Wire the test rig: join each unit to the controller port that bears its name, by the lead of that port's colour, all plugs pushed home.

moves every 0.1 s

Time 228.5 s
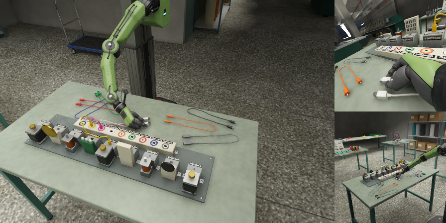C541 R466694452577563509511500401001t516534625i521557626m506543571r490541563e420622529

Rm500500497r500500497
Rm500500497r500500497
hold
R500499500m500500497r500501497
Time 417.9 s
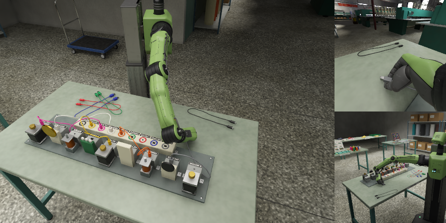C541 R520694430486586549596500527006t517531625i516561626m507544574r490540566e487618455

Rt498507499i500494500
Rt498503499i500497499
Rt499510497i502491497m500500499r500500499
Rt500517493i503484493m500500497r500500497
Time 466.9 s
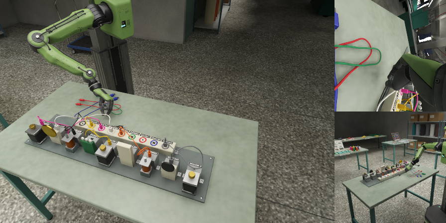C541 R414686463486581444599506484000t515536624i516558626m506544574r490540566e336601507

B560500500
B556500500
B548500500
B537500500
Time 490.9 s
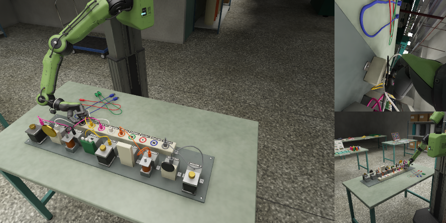C541 R388681444555539426580499559001t518535605i520558606m506544568r490540560e364604504

Ri502486493m500500497r500501497
Ri497486491m500500497
Rt502514492m500500497r500501498
hold
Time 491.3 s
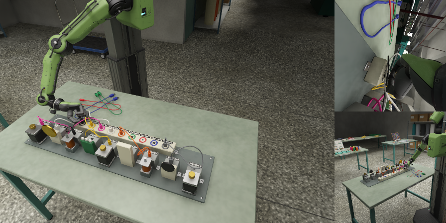C541 R388681444555539426580499559000t516536605i518558608m506544564r490541557e364605504

Rt503515492i503485491m500501499r500501499
R500499500501500500500t503520488i504481487r500502499
R499499499502502498500t504524485i505478484
R499501499503503498500t505524484i505477483
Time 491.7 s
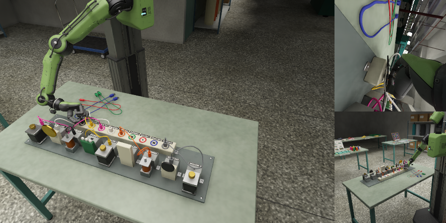C541 R388681444554540426581498558000t517536605i519558607m506545563r490543556e365605504

R499503499502503499500
R499506499501504500500t505524484
R499508499500504500500
R498509499500504500500
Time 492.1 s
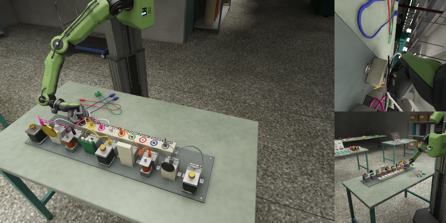C541 R388682444552540424584496555000t515537604i518558607m506545563r490543556e366607504

hold
R498506498500501501500
R499503499500499501500
R500501499500498501500
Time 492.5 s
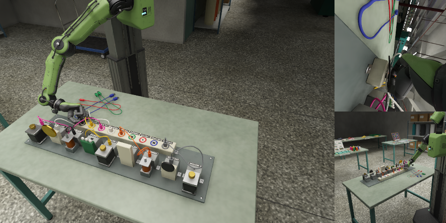C541 R388682444551541424584496554000t514537604i518559607m506545563r490543556e366607504

hold
hold
R500501500500500500500
R501500500t505518489i504481487m500500501r500499502
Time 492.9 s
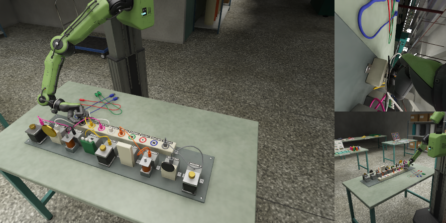C541 R388682444552541425583496555000t515537604i518558607m506545563r490543556e365606504

R502500500501499500500t504506498i502493495m500499506r500498506
Rt503494502i499504500m500499509
R500499502500499500500t503491503i499507500m500501507r500497507
R499498504t503491503i498508500m500500506r500499505
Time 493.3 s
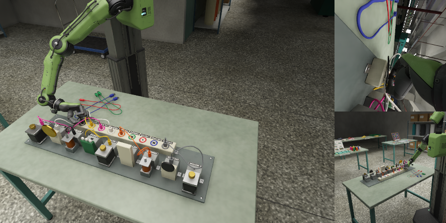C541 R388682444553542426582495556005t517532606i518562607m506544571r490541562e365606504

R495496507500498499500t501494501i499505501m500500502r500499504
R493494511500496499500t500499500i500501501m500500502
R491492514500495500500t499501499m500500501
R491492513500495500500i500499500
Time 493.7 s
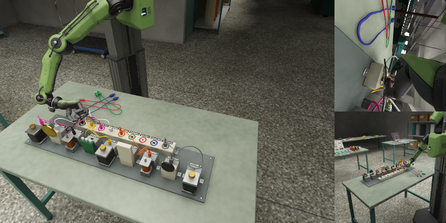C541 R385680448557541429579494560012t518528607i518566608m506544574r490540566e364604504

R495494508500497500500
hold
hold
hold
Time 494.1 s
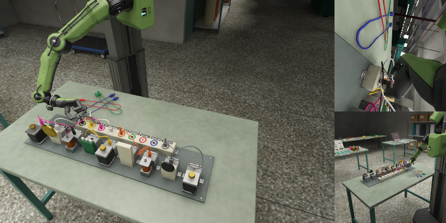C541 R384678450559541431578494563011t517528606i517566608m506544574r490540566e363603505

R490485511500495496500
R481472520501491493500
R485479515501493495500
R495492505
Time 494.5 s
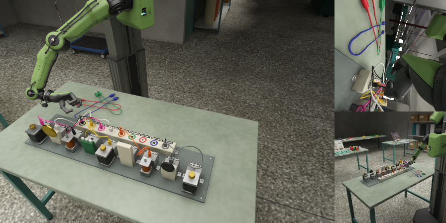C541 R379670456568538437571488569011t517528606i517566608m506544574r490540566e362601504

hold
R501500500
hold
Rt501498504i499504505
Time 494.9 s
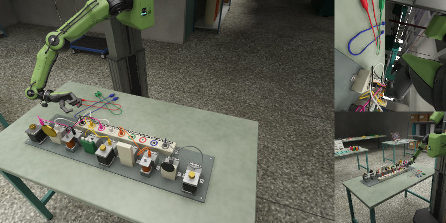C541 R379670456568538437571488569012t517528606i517566608m506544574r490540566e362601504

Rt501487514i498516515
Rt501472518i497531517
Rt499465512i499534509
Rt498472504
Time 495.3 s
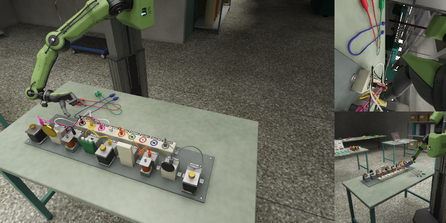C541 R379670456568538437571488569059t518498625i515600625m506544574r490540566e362601504

Rt497485499i501510498
Rt498494499
hold
hold
R500499500
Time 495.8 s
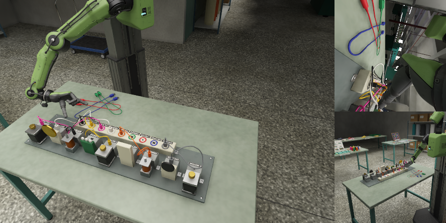C541 R379670456568538437571488569072t515488623i515606624m506544574r490540566e362601504

R500495500e500495500
R500487500e500486500
R501478500e500480499
R501473501e500476499
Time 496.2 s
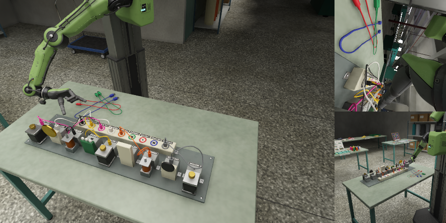C541 R379664456568537437571488570072t515488623i515606624m506544574r490540566e362596504

R501473501e500476499
R501475501e500477499
R501480501e500478501
R501488501e500485502
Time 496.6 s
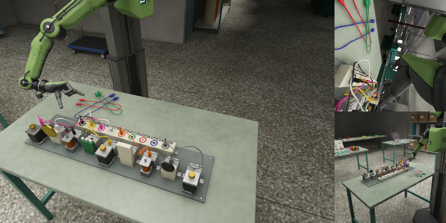C541 R379654456568538437571488569072t515488623i515606624m506544574r490540566e362585504

hold
hold
hold
hold
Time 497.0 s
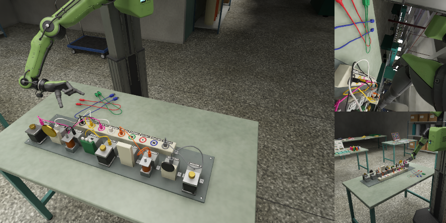C541 R379654456568538437571488569072t515488623i515606624m506544574r490540566e362584504

hold
R503501503507501499500t500513502i500492502
R507503507515502499500t500516502i500488502
R510506511523502498500t500515501i500487501
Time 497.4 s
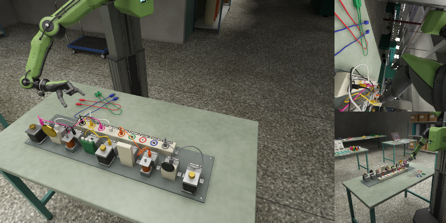C541 R381655458567546442572477565055t515500625i515596626m506544574r490540566e361584504

R512506514527503498500t500509500i500488500
R513507515529504499500t500508500i500489500
R513506515529505500500t500512500i500488500
R513506515529506500500i500488500
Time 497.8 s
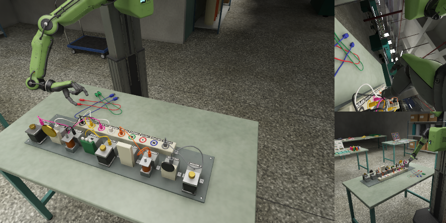C541 R385659464566564460574454548039t515510625i515584626m506544574r490540566e360582505

R512507515529507501500t500509500i500489500
R512508514529508502500t500508500i500489500
R512509514528508502500t500508500i500495500
R512509513528509502500t500503500i500496500
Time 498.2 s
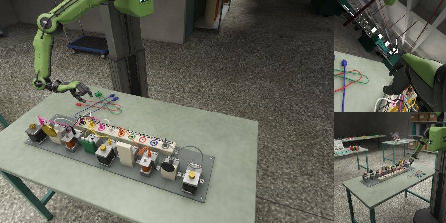C541 R391663471561578483579441516022t515521625i515571626m506544574r490540566e359580507

R511509513528510503500t500500499
R511510513527511504500t501510497i501488497m500500499r500500499
R511510513527512504500t500502499i500498499m500499500r500500501
R510510513527513504500t501512498i501490498m500500499r500500499
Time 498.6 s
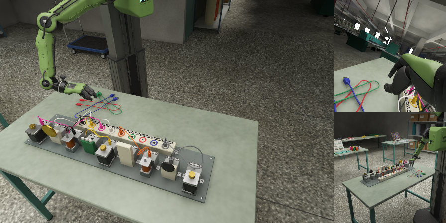C541 R396668479555583510582448474012t516527623i516565624m506543574r490540566e357580509

R509511512526514504500t499497501i499505501m500500501r500500501
R509512512525515504500
R510513512524516504500
R509514512523517504500
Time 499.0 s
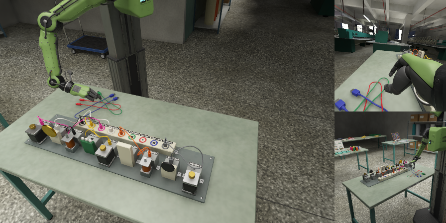C541 R400673485555579527574469440016t515525624i515568625m506544575r490540566e356580513

R507514511523518505500
R506516511522520505500
R506517511520520505500
R506514509516517505500
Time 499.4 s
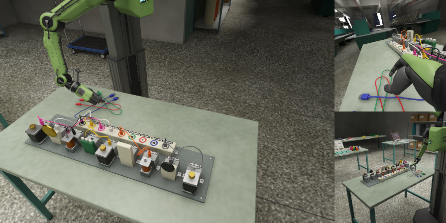C541 R403680490559573535554497416016t515525624i515568625m506544575r490540566e355582519

R504510507512513504500
R502506504507508502500
hold
hold
hold
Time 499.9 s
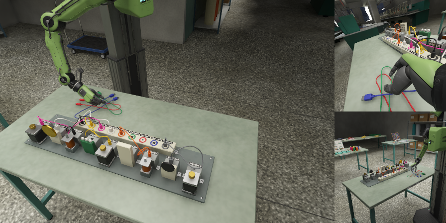C541 R403682491560571536546506411016t515525624i515568625m506544575r490540566e355582522

B497500504
B490500515
B480499531
B469499547
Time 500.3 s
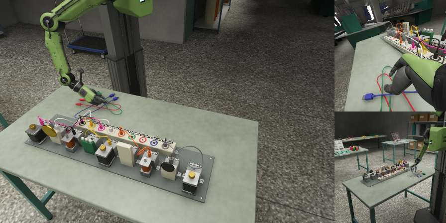C541 R405682492558571539550506413016t515525624i515568625m506544575r490540566e355582520

B461498558
R499500501 B456497566
B455497569
B456497566
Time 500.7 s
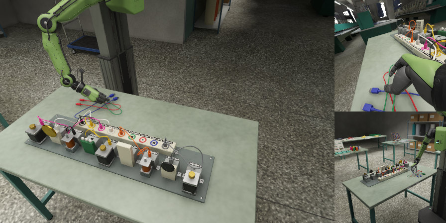C541 R407682497550571549565506425016t515525624i515568625m506544575r490540566e353582515

R501500500 B460498560
B465498551
R500500500 B474499539
B484499524
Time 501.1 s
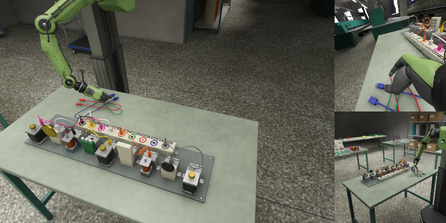C541 R408682501542571556577506436016t515525624i515568625m506544575r490540566e352582510

R501500499
R501500499
hold
hold
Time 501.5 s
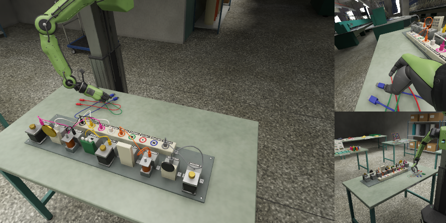C541 R409682501541571557577506437016t515525624i515568625m506544575r490540566e352582510

hold
hold
hold
hold
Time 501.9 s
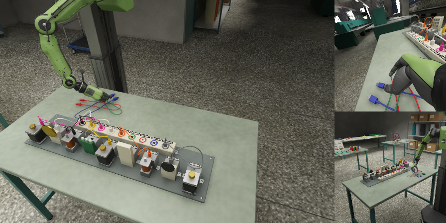C541 R408682501541571557577506437016t515525624i515568625m506544575r490540566e352582510

R507511511498505498500
R512522521495508496500
R513521521493506500500
R510515514493502505500
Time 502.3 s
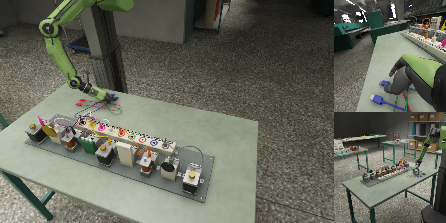C541 R412689507547574549572500431016t515525624i515568625m506544575r490540566e351590519

R507512507494501506500
R504511503494500505500
R502508501496500504500
R501505501497500503500
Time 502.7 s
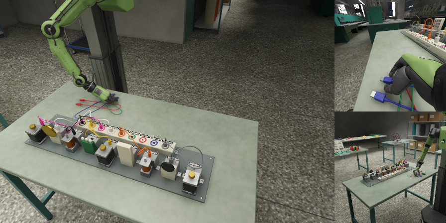C541 R414694509541581543572500431016t515525624i515568625m506544575r490540566e351592523

hold
R500502500
hold
Rt498501500
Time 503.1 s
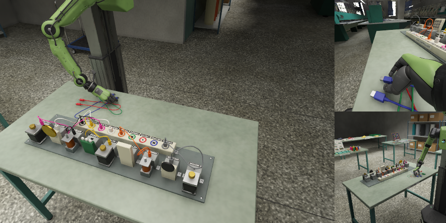C541 R414694509540582542572500431016t517525624i516568625m506544575r490540566e351592523

Rt499509499i501493499m500500498r500500498
Rt500516496i502486496m500500497r500500497
Rt500520495i502482495
Rt499516495i501486496m500500497r500500497
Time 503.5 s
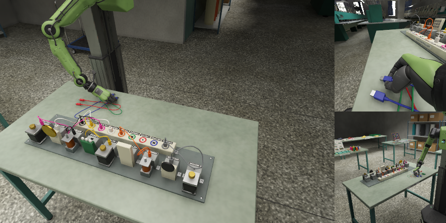C541 R414694509540582542572500431003t518534623i517560623m506544572r490540564e351592523

Rt499511497i501490497m500500497r500500497
Rt499513496i501489496m500500497
Ri502489496m500500497r500500497
R500498500t500515495i502486495m500500497
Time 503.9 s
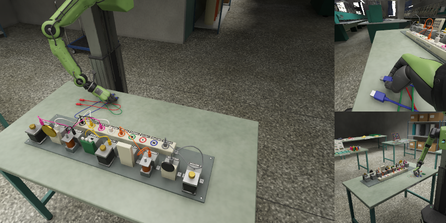C541 R414694509540582542572500431003t517534623i516560623m506544568r490540560e351592523

R500487499503497500500m500500497r500501497
R502475499506494499500t500512497i502489497m500500497r500501497
R509466502506489496500t500506499i501494499m500500497
R517462506506486491500t500505499i501495499r500501498
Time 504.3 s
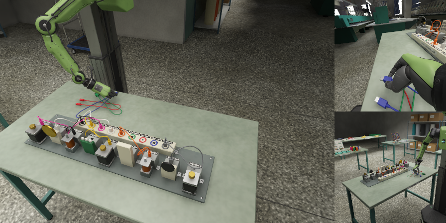C541 R417683510537577552580501440003t516534623i516561624m507544564r490541557e350584515

R523463510503485486500t500504499i501496499m500501498
R527466512501486483500r500502499
R525471512500489484500i500495499
R519477509499492487500t500506498i500494498
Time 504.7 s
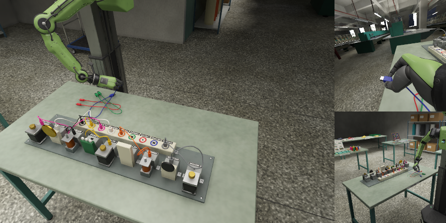C541 R428669515543567561588483456004t516534624i516561625m507545563r490543556e352580508

R511487505499495492500
Ri501493498
hold
hold
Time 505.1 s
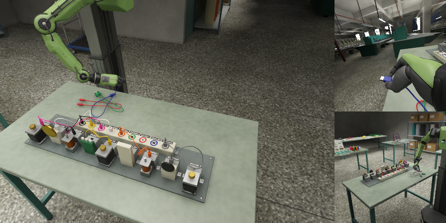C541 R429667516544565561589479459004t516533623i516560624m507545563r490543556e353580507

hold
B500500499
B500500493
B500500481
R499500500 B500500466
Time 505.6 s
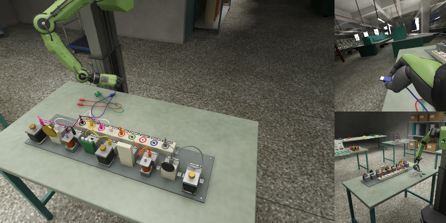C541 R428667515546565560588479457004t516533623i516560624m507545563r490543556e351580508

B500500452
B500500442
B500500434
B500500430
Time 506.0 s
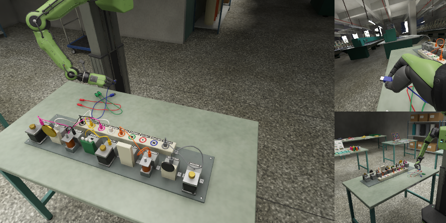C541 R413667514555565552579479443004t516533623i516560624m507545563r490543556e337580520

B499500427
B499500428
B499500431
B499500439
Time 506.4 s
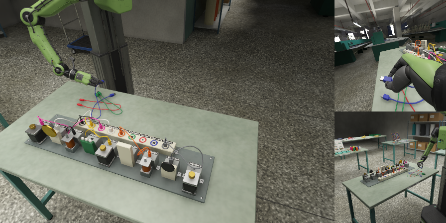C541 R395667516565565539565479427004t516534623i516560624m507545563r490543556e322580538

B499500449
B500500461
B500500475
B499500490
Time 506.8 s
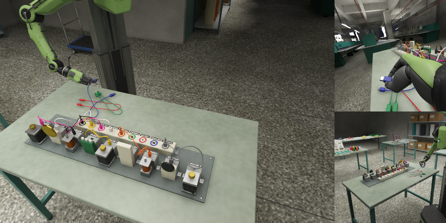C541 R385667518569565530555479419004t516534623i516560624m507545563r490543556e315580550

hold
hold
hold
R511490495496496495500
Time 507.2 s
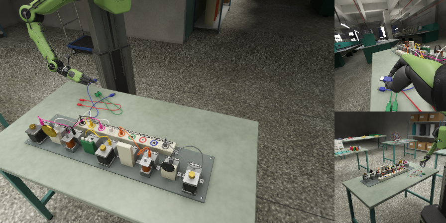C541 R385667518569565530555479419004t516534623i516560624m507545563r490543556e315580550

R522478488490492490500
R532468483485489486500
R536461481483488483500
R526455485486484481500
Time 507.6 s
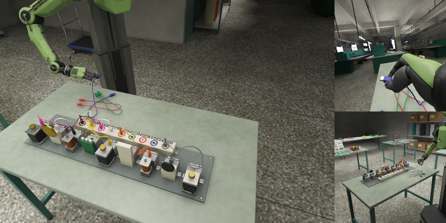C541 R397654512577557529560453435004t516534623i516560624m507545563r490543556e317583544

R512451491491481481500t501507499i501492498
R500450495496478482500
R494449498499476483500t501510498i501491497
R493448499501476483500t501512496i502489496
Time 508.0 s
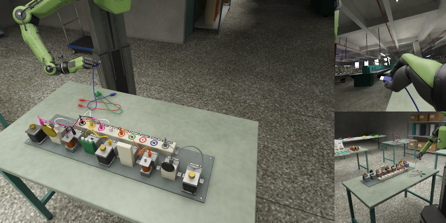C541 R399632510577539550561432459004t517533624i516560625m507545563r490543556e318577529

R493446500502476483500t501514495i502487495
R494445500502475483500t501515495i502485495
R495445499502474484500t502517494i503483494
R497446499502473486500
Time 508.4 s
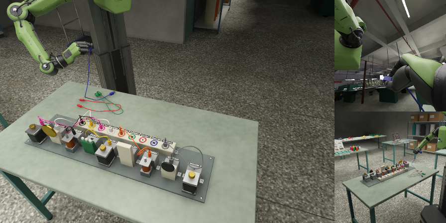C541 R396608510561521576554418480003t517534624i516560625m507545563r490543556e322572516

R498445498501472489500t501518494i503482493
R499445498498471493500
R500445499495471497500
R501445500492472502500
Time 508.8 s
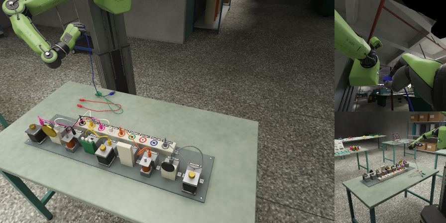C541 R394584510526519595548412505003t517534624i516559625m507545563r490543556e328564504

R501447501489474505500
R501456503489480507500
R500467504491486506500
R499482503495492504500
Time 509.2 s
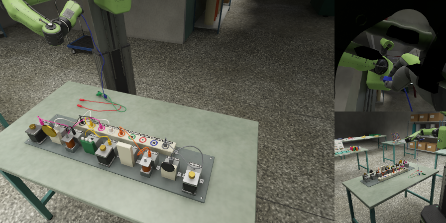C541 R393565511493535593549420534003t517534624i516560625m507545563r490543556e332548496

R499495501
hold
hold
hold
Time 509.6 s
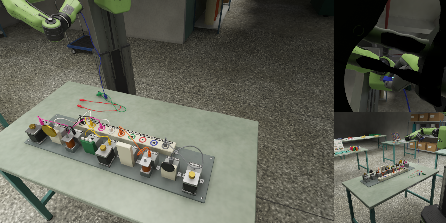C541 R393564511490536593550421536003t517534624i516560625m507545563r490543556e333547496

hold
hold
hold
hold
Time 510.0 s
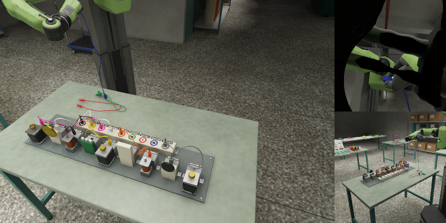C541 R393564511491536593550421536003t517534624i516560625m507545563r490543556e333547496

hold
hold
R499494492500501500500
R498488482501502500500
R497485476
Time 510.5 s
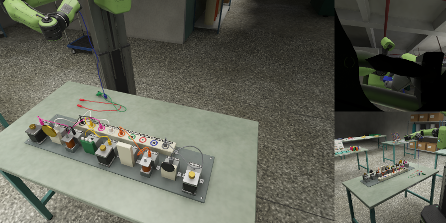C541 R393562509492536593550421535003t517534624i516560625m507545563r490543556e332556497

R496485474500502501500
R497487474497506505500
R497488475496510508500
R496492478496511507500
